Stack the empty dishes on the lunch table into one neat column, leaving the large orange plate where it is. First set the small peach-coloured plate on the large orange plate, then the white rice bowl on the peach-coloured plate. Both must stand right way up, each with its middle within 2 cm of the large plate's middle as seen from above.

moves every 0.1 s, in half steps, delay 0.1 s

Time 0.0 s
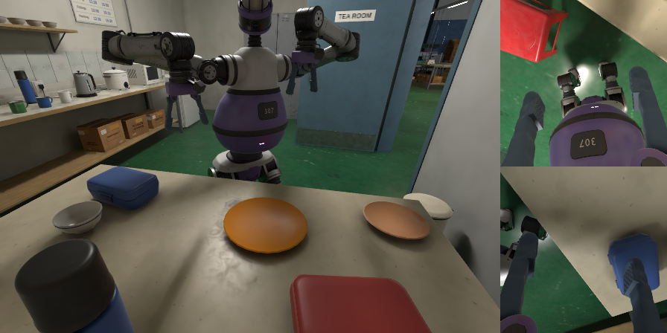C526 R452551424500600500415500447100e387496472 L546531463500600500415500447100e600495518

hold
R502504502500502498500 L506500504
R506512504500506494500 L514500510e516492512
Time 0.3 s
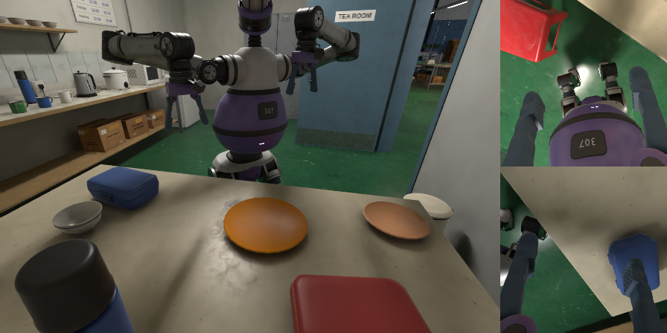C526 R452551424500600500415500447100e387496472 L546531463500600500415500447100e600495518

R512524506498512488500 L528500519e525478523
R518534510498518484500e482558506 L541500525e539484531
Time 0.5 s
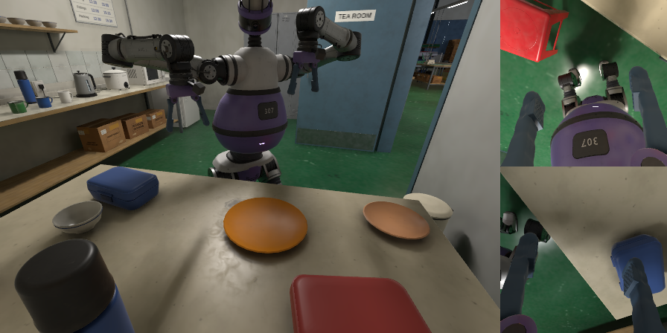C526 R452553425503600500414503450100e386498472 L548531464500600500415500447100e602494519

R526540513498520482500e486530512 L549500531
R534544513499522478500 L559500537
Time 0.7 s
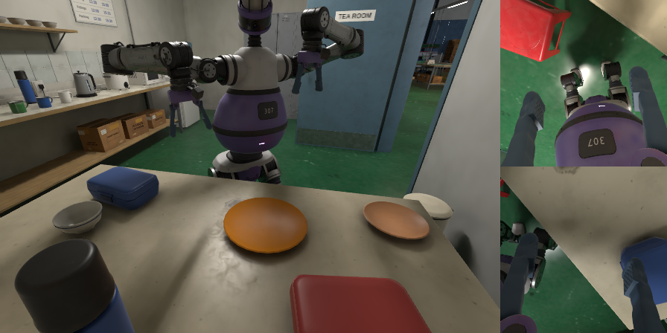C526 R455557426510599499410509456100e384505473 L553531467500600500415500447100e606492523

R542546511499526474500 L567500542
R554544505499528474500 L563500539
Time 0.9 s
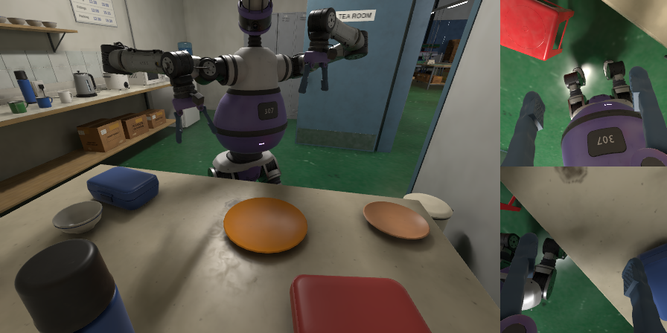C526 R459562427518598497408516464100e383505475 L560531471500600499415500447100e612493527

R568540498499526474500 L555500535
R584536488499526474500 L539500525
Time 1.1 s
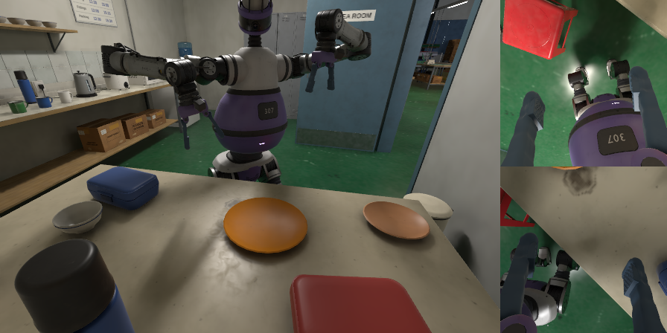C526 R465567428527596494407525474100e383505475 L567531476500600499415500447100e618494532

R596530480497524476500e533650459 L524500515
R603522474497522478500
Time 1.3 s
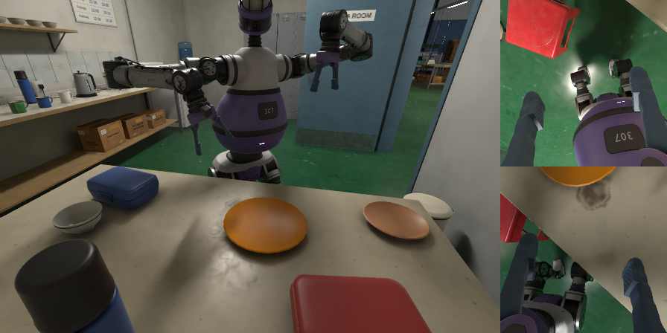C526 R475570426536593490407534483100e384516471 L571531478500600499415500447100e622494536

R605514470498520480500
R607512470498518482500
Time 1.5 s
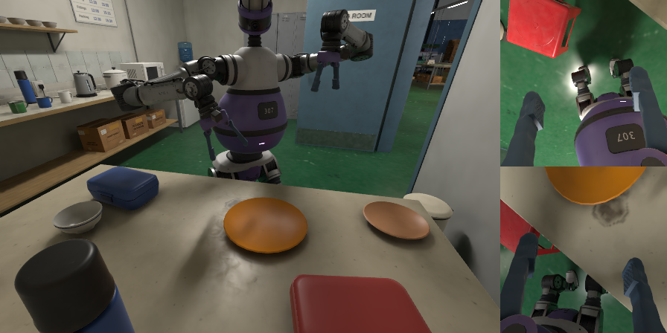C526 R487572423542590486409541490100e390534466 L571531478500600500415500447100e623494537

R607510470496518484500
R605510468496518484500
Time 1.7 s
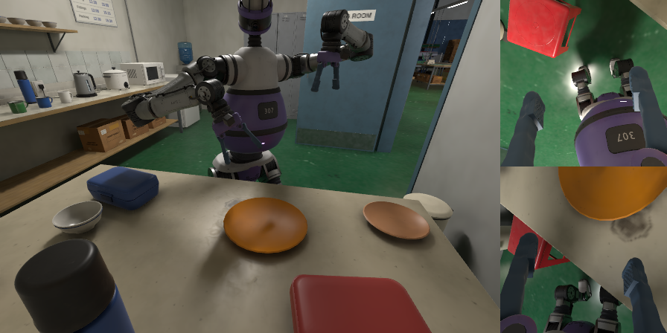C526 R499574420547587483412547496100e400546462 L571531478500600500415500447100e623494537

R603510468498518482500
R603510468498518482500
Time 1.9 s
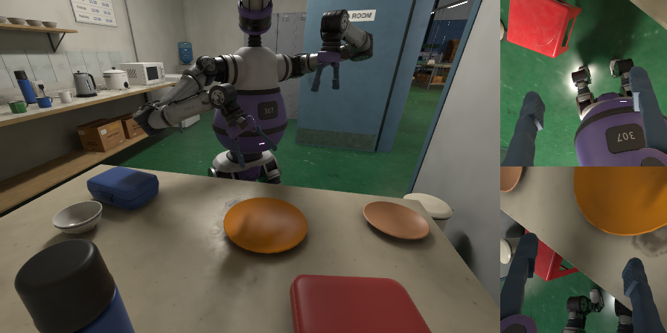C526 R510575416551583479415552502100e410554458 L571531478500600500415500447100e623494537

R605510468496518482500
R603510468496518484500
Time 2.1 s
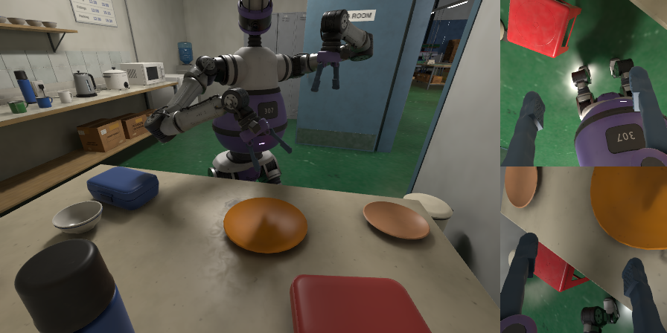C526 R522576413555580475419558507100e420559455 L571531478500600500415500447100e623494537

R603512468498518484500
R603512468498518482500
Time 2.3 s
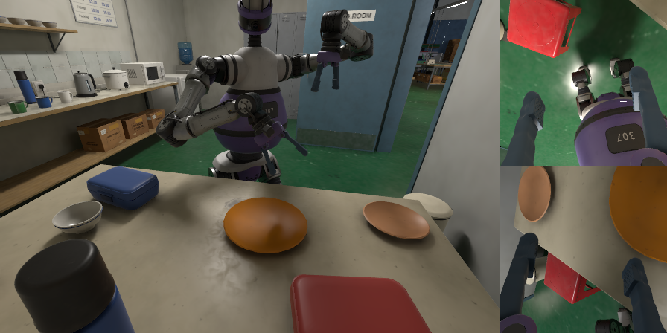C526 R534577409558576471423563512100e430563454 L571531478500600500415500447100e623494537

R601512468496518482500
R599512466496518484500
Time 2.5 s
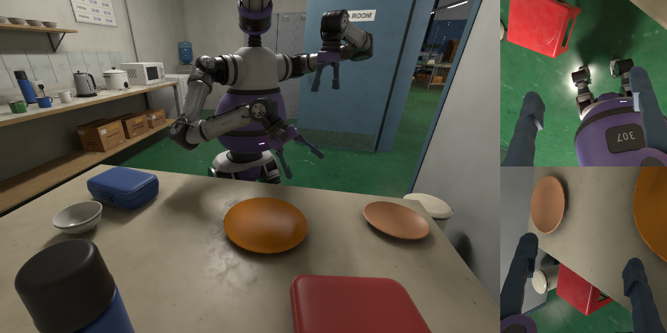C526 R545578406561572467428568517100e441566453 L571531478500600500415500447100e623494537

R599512468496518484500
R597514468498518484500e584504508
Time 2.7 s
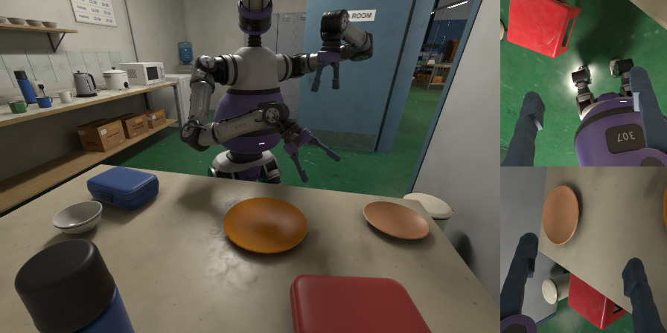C526 R557579402563568462434572521100e451568454 L571531478500600500415500447100e623494537

R595514468498516484500e582498510
R591516468496516484500e584496516
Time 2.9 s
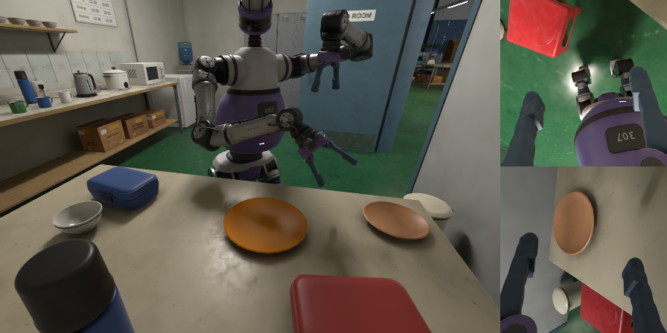C526 R568580399564564458440576525100e461568455 L571531478500600500415500447100e623495537

R589518470496516484500e584492522
R587520470498516484500e586484522
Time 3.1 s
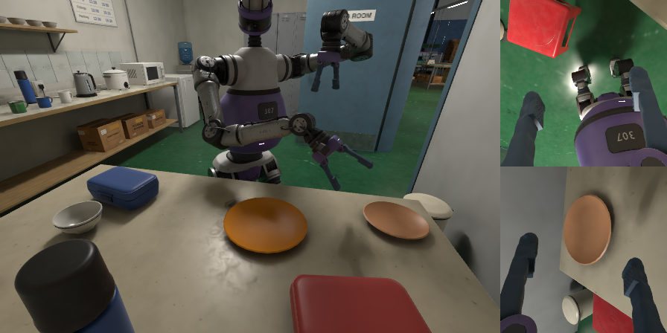C526 R578582396565560454446580527100e470568456 L571531478500600500415500447100e623494537

R585522470498516486500e588474522
R579522470498516486500
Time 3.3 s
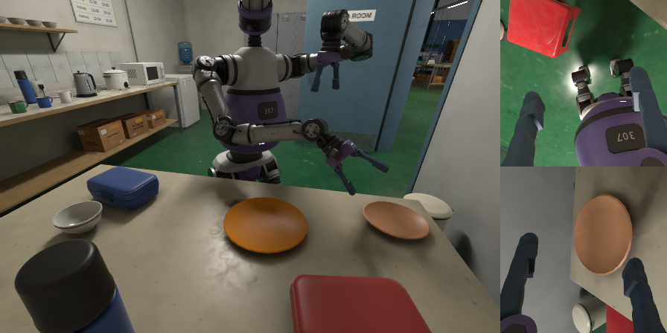C526 R588584393566556450452583530100e480565458 L571531478500600500415500447100e623494537

R567522476498514488500
R544518483498510492500
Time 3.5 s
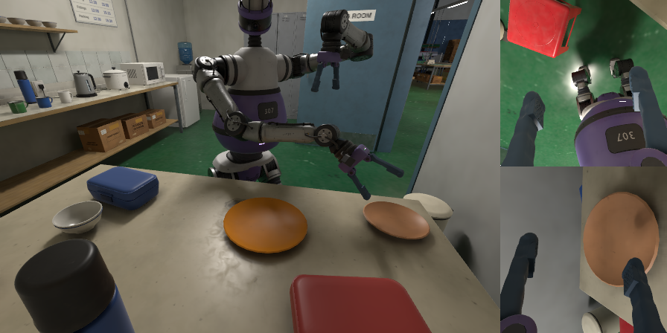C526 R597586390566552446458585532100e491561461 L571531478500600500415500447100e623495537

R524512487498506496500
R506508490
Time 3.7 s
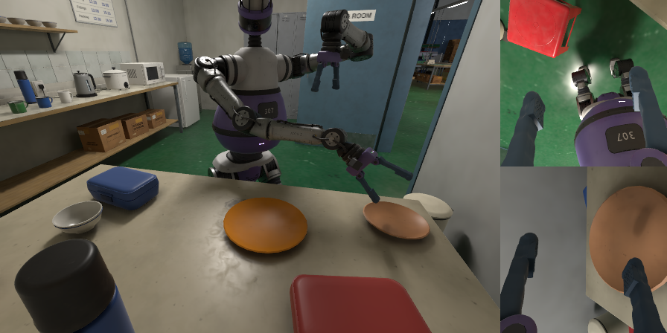C526 R602587389566550444462586532100e498557463 L571531478500600500415500447100e623494537

hold
hold
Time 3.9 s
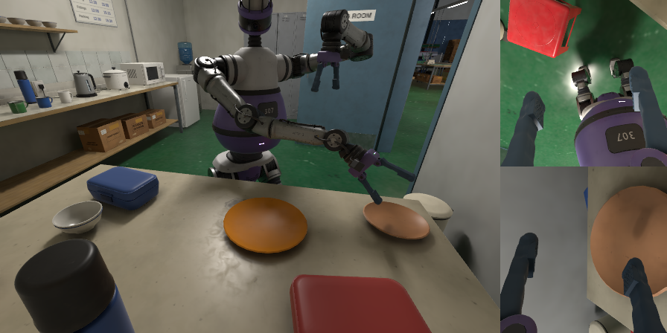C526 R603587388565550443462587532100e500555464 L571531478500600500415500447100e623494537

hold
hold
hold
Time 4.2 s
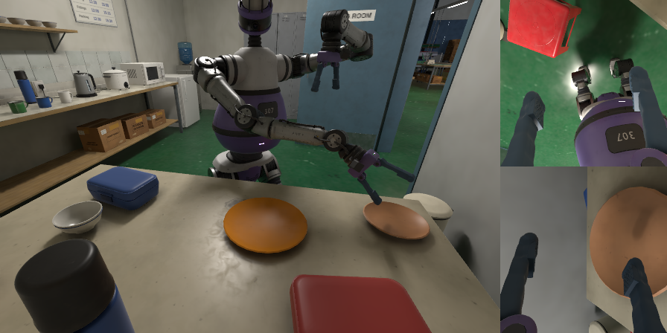C526 R602588388565550443462587532100e500555464 L571531478500600500415500447100e623495537

R498502498
hold
hold
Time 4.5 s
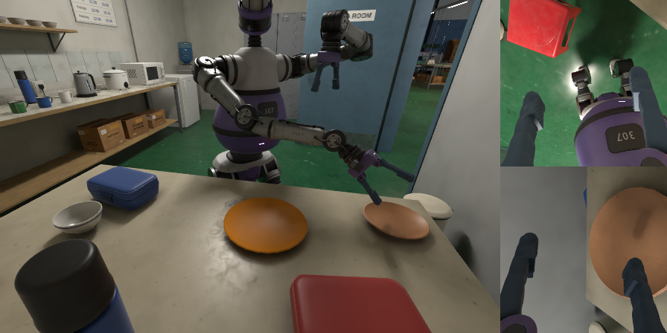C526 R602588388565550443462587533100e500555464 L571531478500600500415500447100e623495537

R500500500
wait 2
R500504500
R500508500500500498500
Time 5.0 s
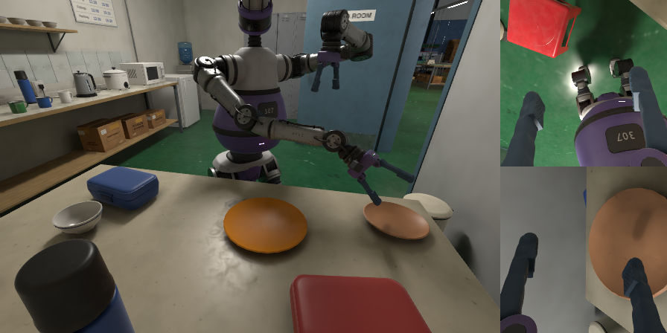C526 R602588388565550443462587533100e500555464 L571531478500600500415500447100e623495537

R502516500
R502526498498502498500
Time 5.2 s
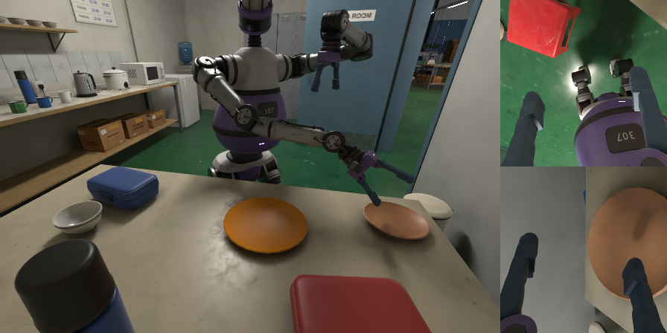C526 R602589387566550443462587532100e500556464 L571531478500600500415500447100e623495537

R502530496
R500532498498500496500
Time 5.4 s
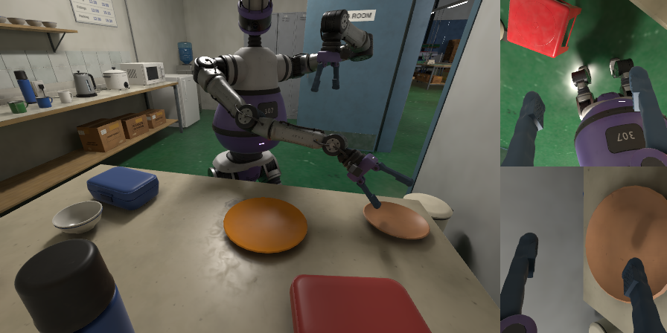C526 R602591387566549442463587532100e501555465 L571531478500600500415500447100e623495537

R500524500
R500518500
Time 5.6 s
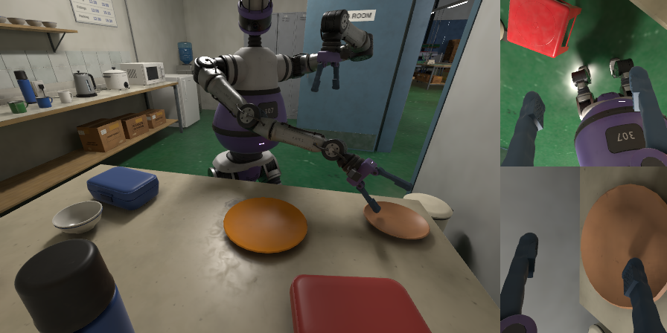C526 R603595387566547442464588531100e502555466 L571531478500600500415500447100e623495537

R498508500502500502500
R494506506506500508500
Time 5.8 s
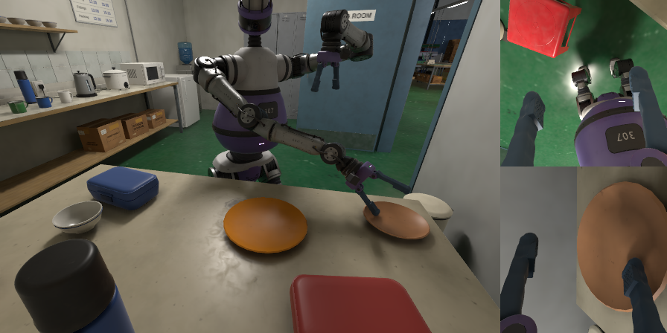C526 R603597387567547442465588531100e503554466 L571531478500600500415500447100e623495537

R486508512512500514500 L500500500
R480508518518500520500
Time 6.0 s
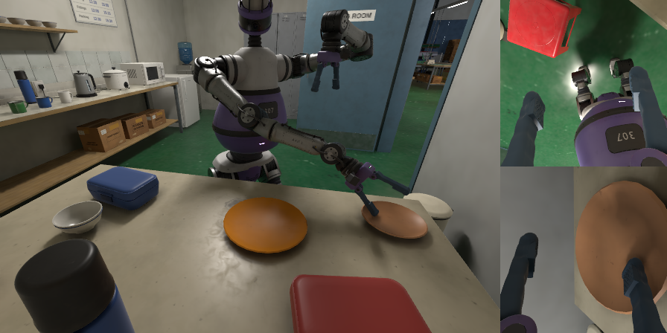C526 R602598387565550443463587533100e503555466 L571531478500600500415500447100e623495537

R473510521523500527500
R471510525525500529500
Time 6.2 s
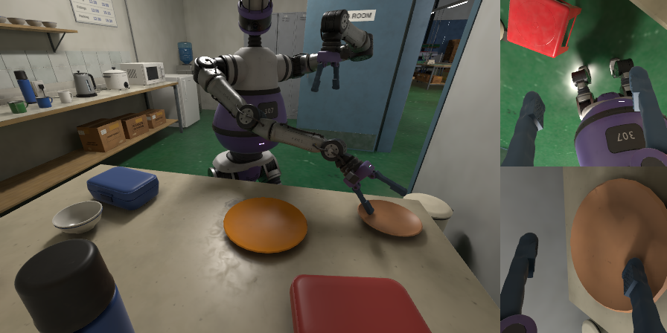C526 R600599389561558446456581539100e501556465 L571531478500600500415500447100e623495537

R471514525523500529500
R471514525523500527500
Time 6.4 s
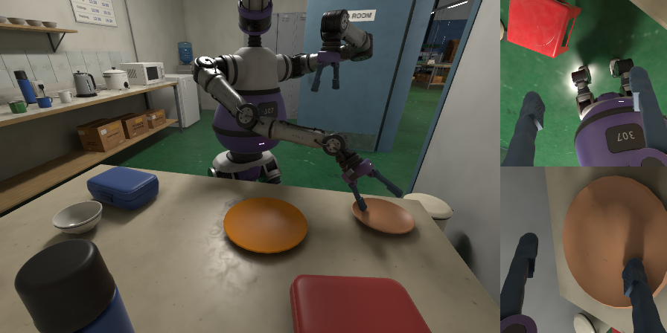C526 R597600392554569453448572546100e501554464 L571531478500600500415500447100e623495537

R477510521520500520500
R486508514512500514500
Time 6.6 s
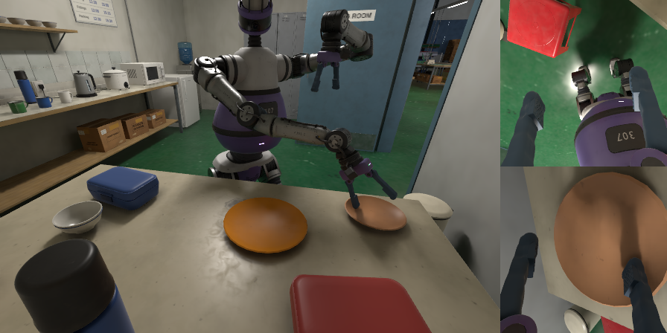C526 R593601395547578459441562552100e502552464 L571531478500600500415500447100e623495537

R492498506508500510500
R496486504506500508492
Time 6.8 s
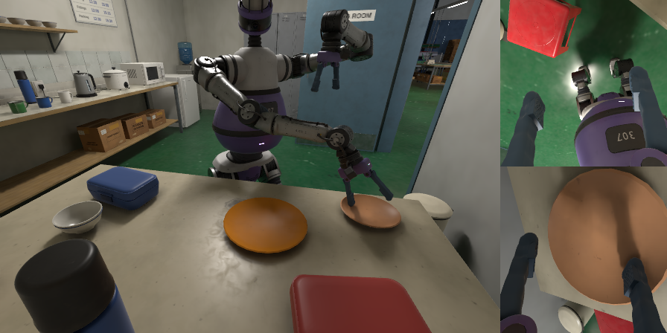C526 R592602397542583463438556555100e504550464 L571531478500600500415500447100e623495537

R492480506508500508500
R486476512512500512466
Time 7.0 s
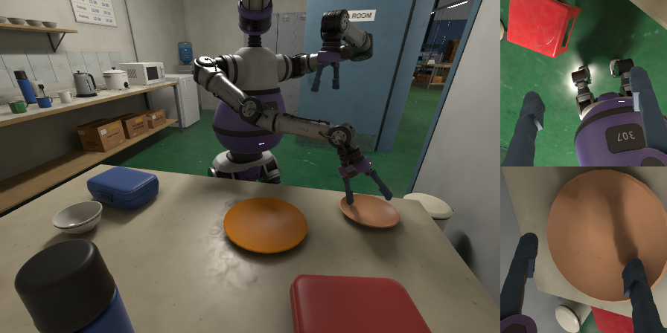C526 R591601397540585465436553556100e505548464 L571531478500600500415500447100e623495537

R471488525516500518500
R457504539517500522469
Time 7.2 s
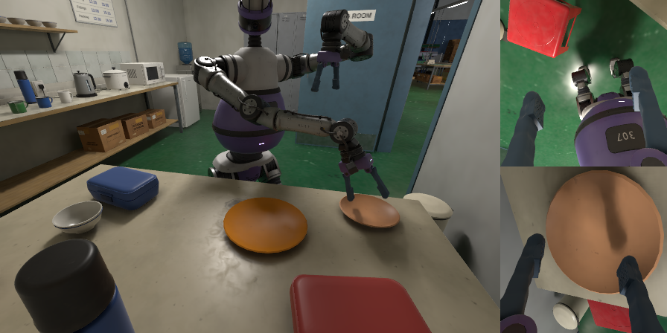C526 R590598398536588469434548558077e505546463 L571531478500600500415500447100e623495537

R449518543517500522500e476524491
R451518539518500520486
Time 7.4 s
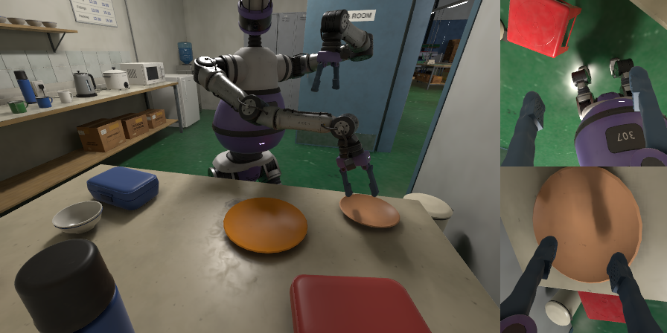C526 R585598403529592475431538561052e504548463 L571531478500600500415500447100e623495537

R463514531514500514500
R475510521510500510500
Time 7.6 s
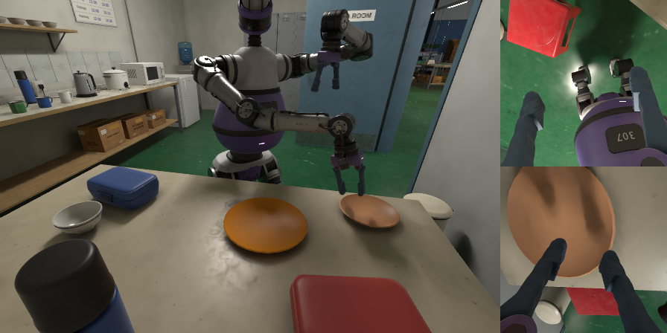C526 R580600407522596481428529563038e501550462 L571531478500600500415500447100e623494537

R486506512506500506500
hold
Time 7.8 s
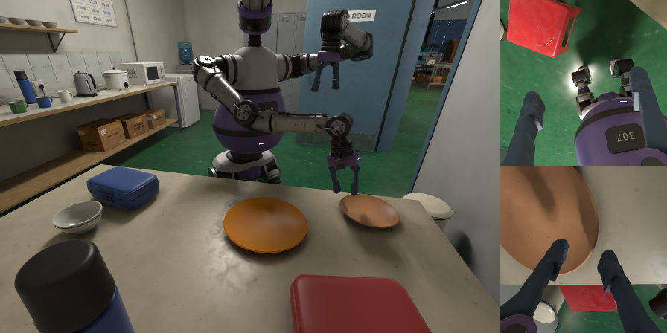C526 R577601409518597484427524564038e500552462 L571531478500600500415500447100e623494537

hold
hold
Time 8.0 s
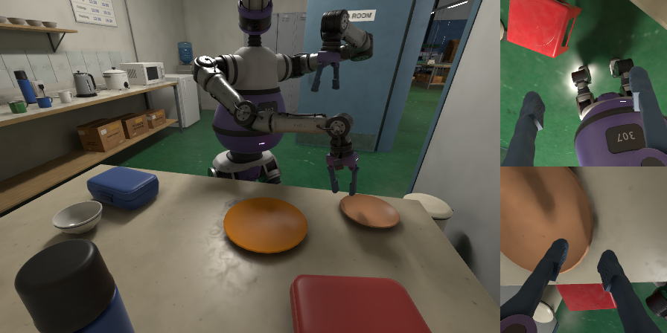C526 R576602410517597485427523564038e500552462 L571531478500600500415500447100e623494537

hold
R502500500
R504498500
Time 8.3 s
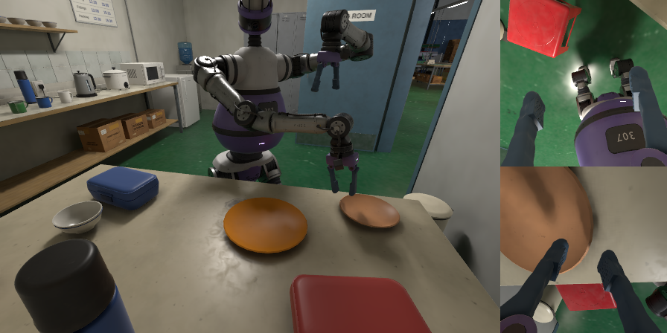C526 R577602410517597485427523564038e500552462 L571531478500600500415500447100e623494537

hold
hold
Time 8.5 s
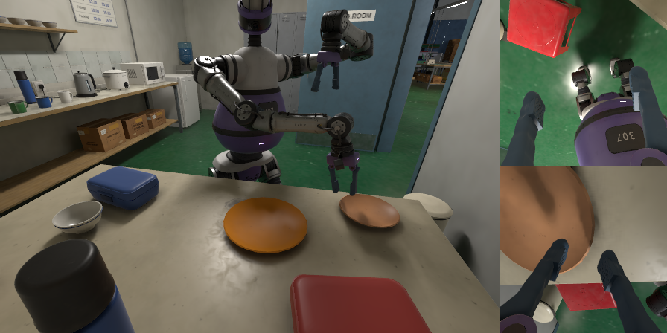C526 R577601410517597485427523564038e500551462 L571531478500600500415500447100e623494537

R500506496
R502514492
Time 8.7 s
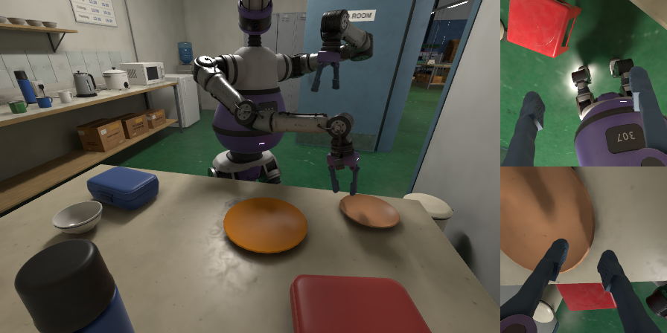C526 R577601410517597485427523564038e500551462 L571531478500600500415500447100e623494537

R504522490
R504528490498500498500
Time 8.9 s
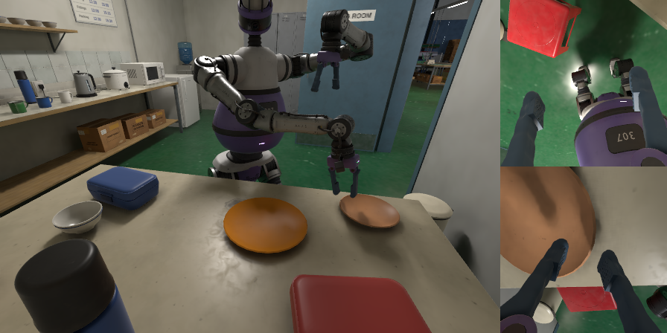C526 R577603409517597485427523564038e501550462 L571531478500600500415500447100e623494537

R504530492
R504526496 L500500500
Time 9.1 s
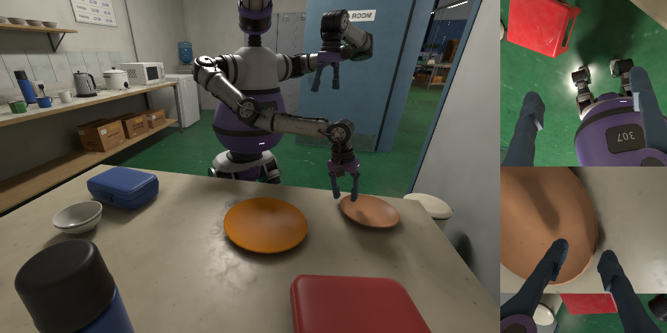C526 R578607408518597485427524564038e502550462 L571531478500600500415500447100e623494537

R502516498
R500510498
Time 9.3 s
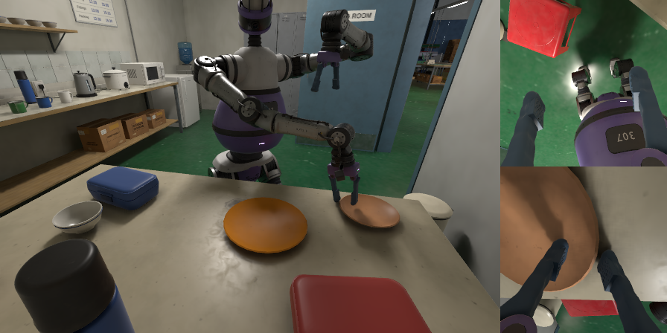C526 R578609407518597485427524564038e504549463 L571531478500600500415500447100e623494537

hold
hold
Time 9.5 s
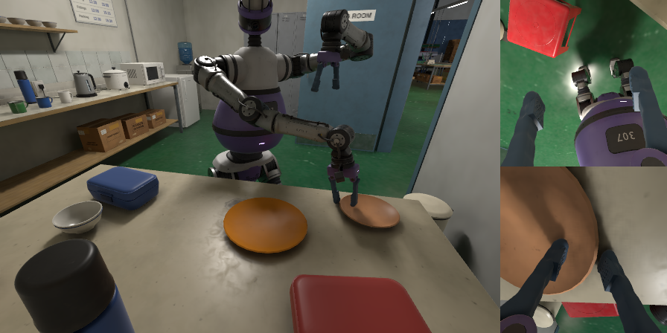C526 R578610407518597484427524564038e504548463 L571531478500600500415500447100e623494537

R500502500500500500462
hold
hold
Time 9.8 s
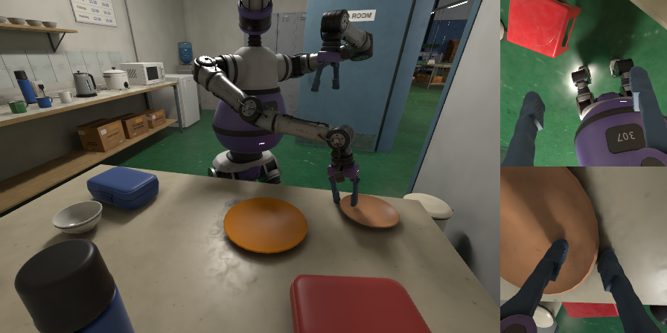C526 R578610407518597484427524564037e504548463 L571531478500600500415500447100e623494537

hold
hold
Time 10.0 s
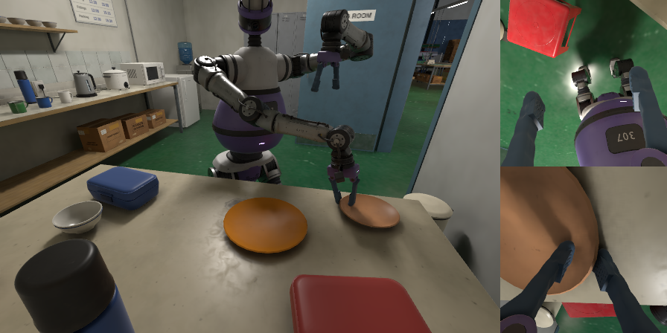C526 R578610407518597484427524564014e504548463 L571531478500600500415500447100e623494537

hold
hold
R500494500
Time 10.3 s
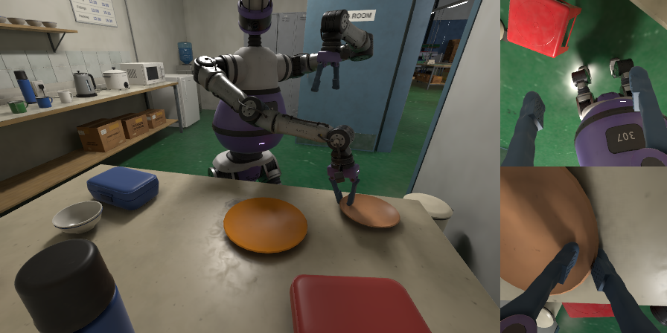C526 R578610407518597484427524564013e504548463 L571531478500600500415500447100e623494537

R498484502
R498472502
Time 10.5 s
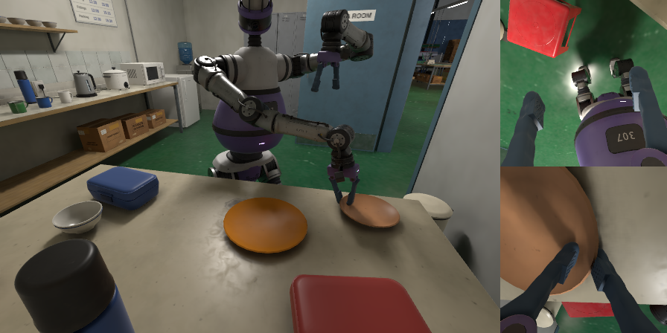C526 R578609407518597484427524564013e504548463 L571531478500600500415500447100e623494537

R496464502
R496458504
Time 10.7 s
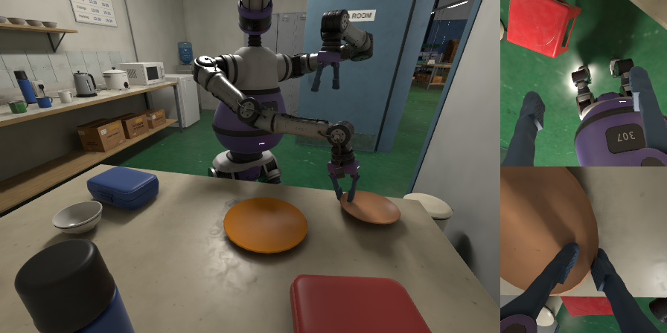C526 R578606407518597484427524564013e503549463 L571531478500600500415500447100e623494537

R496460504
R498470502
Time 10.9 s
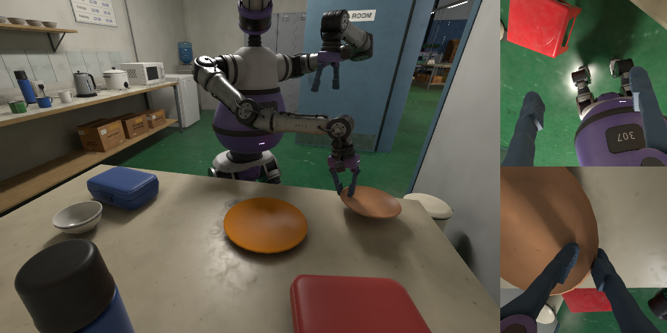C526 R577601408518597484427524564013e501550462 L571531478500600500415500447100e623494537

R500482502
R500490500
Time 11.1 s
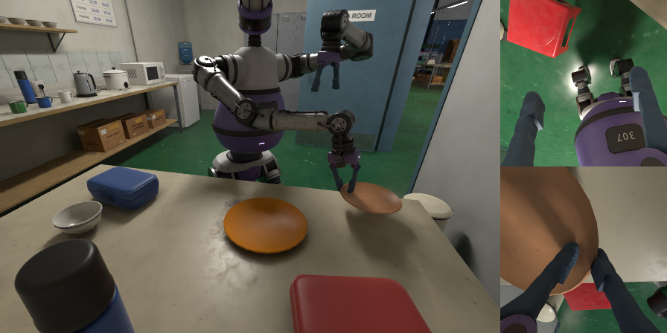C526 R577598408518597484427524564013e501550461 L571531478500600500415500447100e623494537

hold
R500500500
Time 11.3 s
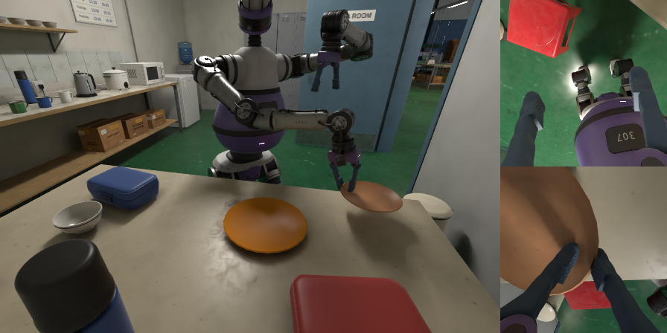C526 R577598408518597484427524564013e500550461 L571531478500600500415500447100e623494537

hold
R498500500
R486500498500502500500
